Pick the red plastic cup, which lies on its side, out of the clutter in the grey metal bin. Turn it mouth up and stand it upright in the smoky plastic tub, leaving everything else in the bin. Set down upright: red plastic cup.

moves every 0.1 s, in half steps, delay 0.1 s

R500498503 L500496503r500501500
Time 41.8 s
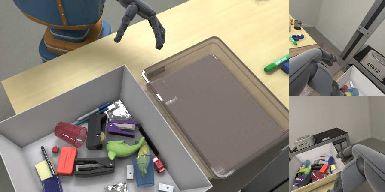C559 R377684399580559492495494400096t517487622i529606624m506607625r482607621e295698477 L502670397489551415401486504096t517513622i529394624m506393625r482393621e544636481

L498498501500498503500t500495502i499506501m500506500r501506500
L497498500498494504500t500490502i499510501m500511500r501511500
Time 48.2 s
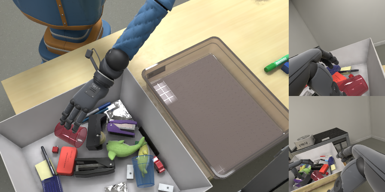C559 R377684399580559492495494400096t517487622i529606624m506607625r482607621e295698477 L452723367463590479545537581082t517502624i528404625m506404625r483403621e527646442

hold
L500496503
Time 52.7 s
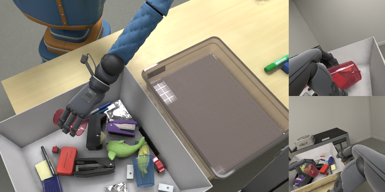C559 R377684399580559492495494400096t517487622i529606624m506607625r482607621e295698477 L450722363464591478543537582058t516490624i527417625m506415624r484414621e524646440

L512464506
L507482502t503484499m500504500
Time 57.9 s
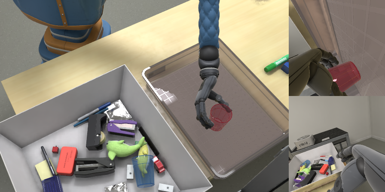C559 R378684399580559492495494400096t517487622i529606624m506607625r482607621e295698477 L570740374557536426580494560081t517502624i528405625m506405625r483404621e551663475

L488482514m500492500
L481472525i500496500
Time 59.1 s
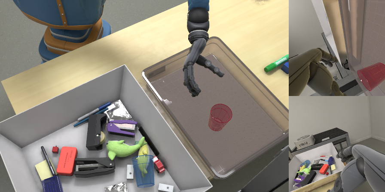C559 R377684399580559492495494400096t517487622i529606624m506607625r482607621e295698477 L557710391557536426580494560096t517510623i529397625m506396625r482397621e541629488

hold
hold
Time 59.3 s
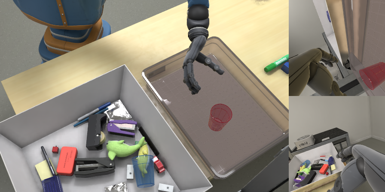C559 R378684399580559492495494400096t517487622i529606624m506607625r482607621e295698477 L556709391557536426580494560096t517510623i529397625m506396625r482397621e541629488

L500496503
hold
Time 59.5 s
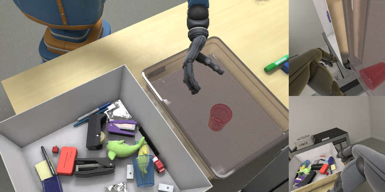C559 R378684399580559492495494400096t517487622i529606624m506607625r482607621e295698477 L556709391557536426580494560096t517510623i529397625m506396625r482397621e541629489

hold
hold
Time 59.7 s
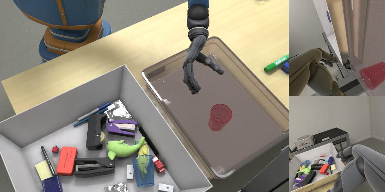C559 R378684399580559492495494400096t517487622i529606624m506607625r482607621e295698477 L556709391557536426580494560096t517510623i529397625m506396625r482397621e541629489

hold
hold
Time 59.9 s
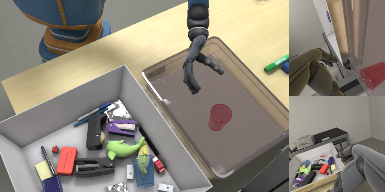C559 R378684399580559492495494400096t517487622i529606624m506607625r482607621e295698477 L556709391557536426580494560096t517510623i529397625m506396625r482397621e541629489

hold
hold
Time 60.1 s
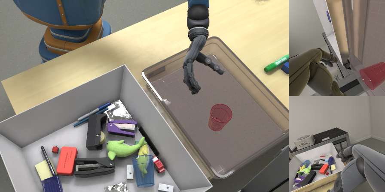C559 R378684399580559492495494400096t517487622i529606624m506607625r482607621e295698477 L556709391557536426580494560096t517510623i529397625m506396625r482397621e541629489

done
